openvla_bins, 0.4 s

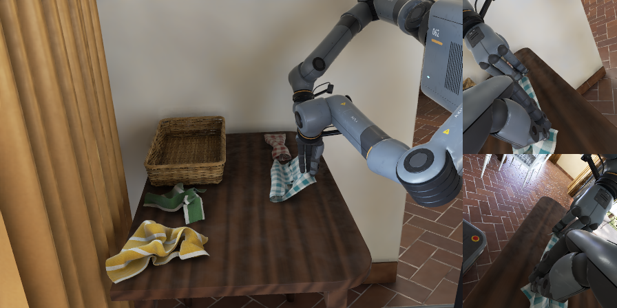R 240 -23 1429, 3 92 40, -3 40 -92, 0, tips 15 40 124, 23 47 124, 6 49 125, -13 48 121. L 227 43 1293, 4 92 40, -9 40 -91, 0, tips 15 -38 124, 23 -46 123, 6 -50 125, -13 -47 121. Base. Camera 648, -4 -92 -40

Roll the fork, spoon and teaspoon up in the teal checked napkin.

105 109 122 129 130 129 0 128 128 128 128 128 128 128 128 128 128 128 128 106 111 122 128 121 125 0 128 128 128 128 128 128 128 128 128 128 128 128 128 128 128
